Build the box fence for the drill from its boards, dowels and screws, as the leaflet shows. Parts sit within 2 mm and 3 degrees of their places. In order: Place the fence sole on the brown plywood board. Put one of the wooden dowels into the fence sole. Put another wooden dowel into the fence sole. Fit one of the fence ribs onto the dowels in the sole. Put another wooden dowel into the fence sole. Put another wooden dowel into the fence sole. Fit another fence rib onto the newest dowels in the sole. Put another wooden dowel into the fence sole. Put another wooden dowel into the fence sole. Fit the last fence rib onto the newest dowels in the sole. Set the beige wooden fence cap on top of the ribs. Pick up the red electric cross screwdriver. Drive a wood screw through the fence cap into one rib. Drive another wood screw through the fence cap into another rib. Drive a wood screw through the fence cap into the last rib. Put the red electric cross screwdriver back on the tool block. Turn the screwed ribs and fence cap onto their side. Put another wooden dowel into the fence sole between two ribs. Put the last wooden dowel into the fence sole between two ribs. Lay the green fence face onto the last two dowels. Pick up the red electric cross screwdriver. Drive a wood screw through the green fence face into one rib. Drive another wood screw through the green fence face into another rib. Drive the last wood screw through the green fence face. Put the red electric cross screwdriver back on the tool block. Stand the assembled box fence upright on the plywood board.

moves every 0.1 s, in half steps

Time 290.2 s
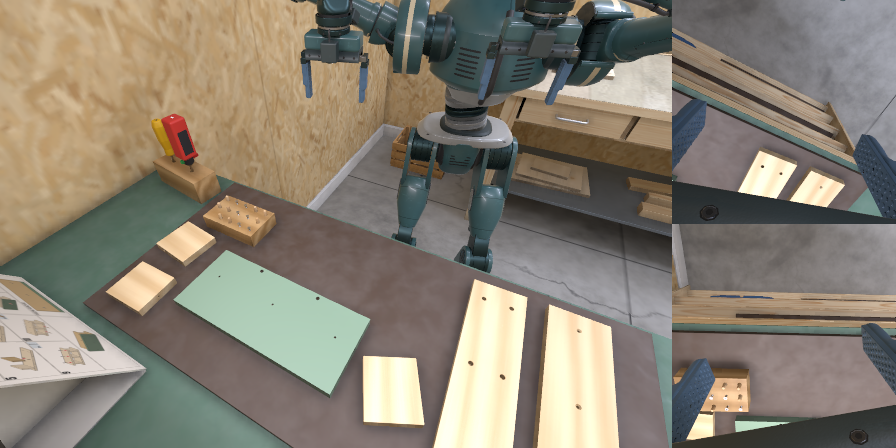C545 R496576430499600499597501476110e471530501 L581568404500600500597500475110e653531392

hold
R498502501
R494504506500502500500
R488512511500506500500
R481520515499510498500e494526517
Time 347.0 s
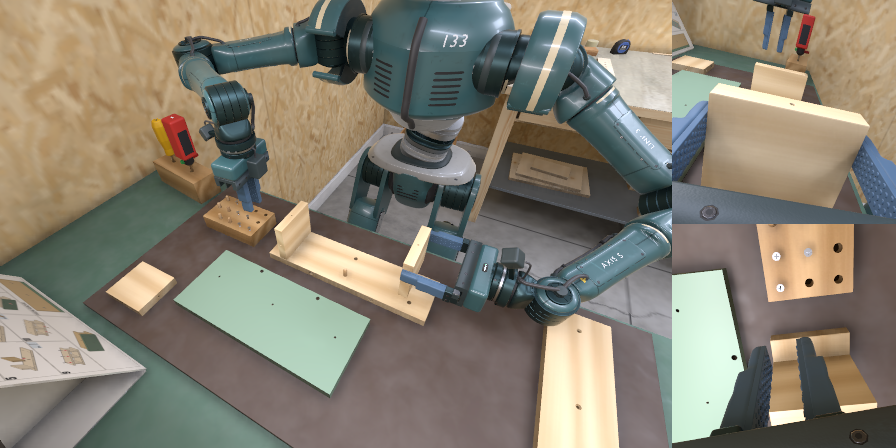C545 R448610381499600499540501591020e418561447 L529610346412501548548500588099e641592355

R400514554500516500500
R414528546500514500500
R440546532501510501500
R464558520
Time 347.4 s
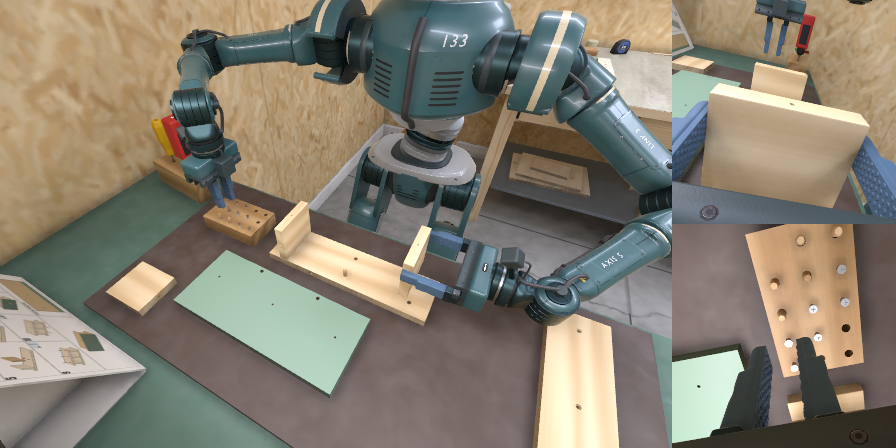C545 R432618390500600500548500588020e417561463 L529610346412501548548500588099e641592355

R484552509e501506510
R493538504e500500503
R500518500e500502500
hold
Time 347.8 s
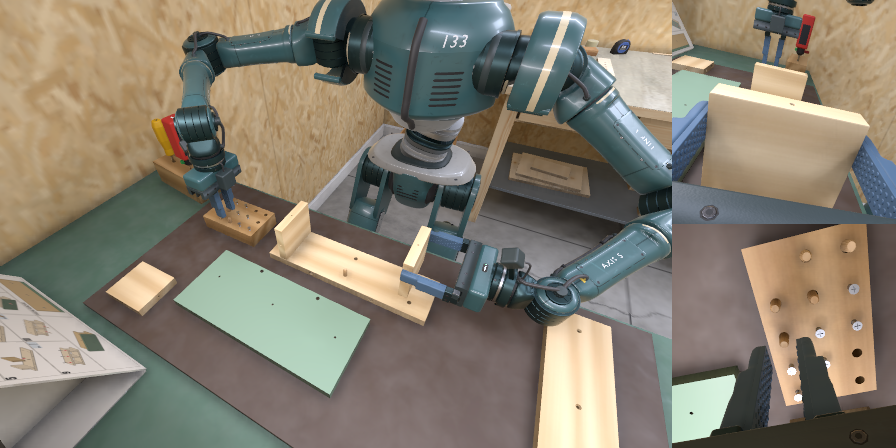C545 R431624391499600500548501588020e417563464 L529610346412501548548500588099e642592355

hold
R500500500500502500500
hold
hold
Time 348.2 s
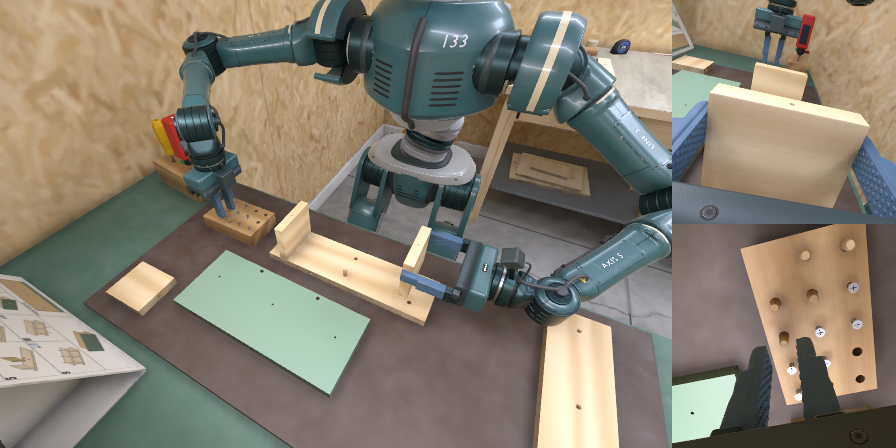C545 R431624391499600500549501587020e417563464 L529610346412501548548500588099e642592355

R500504500
R500510500
R500520500
R500528500
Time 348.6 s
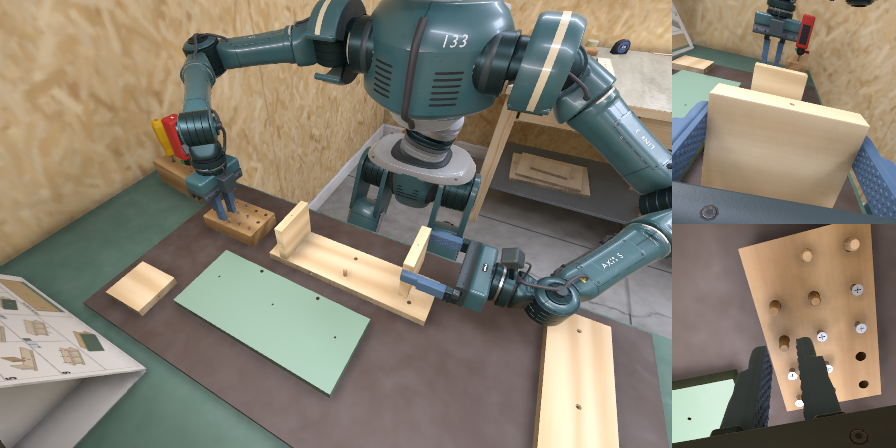C545 R431627391499600500549500587020e417563464 L529610346412501548548500588099e642592355

R500530500
R500524500
R500514500500498500500
hold
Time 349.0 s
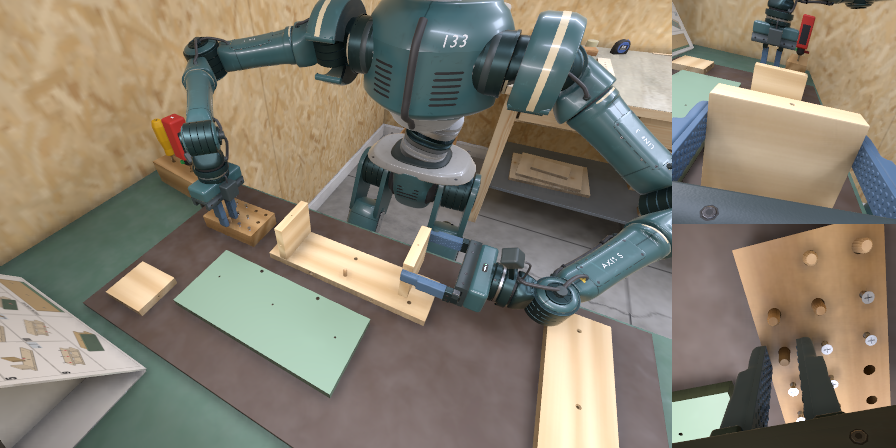C545 R431631391499600500549500587020e417565463 L529610346412501548548500588099e642592355

hold
R501498499500500500480
hold
R500500500
hold
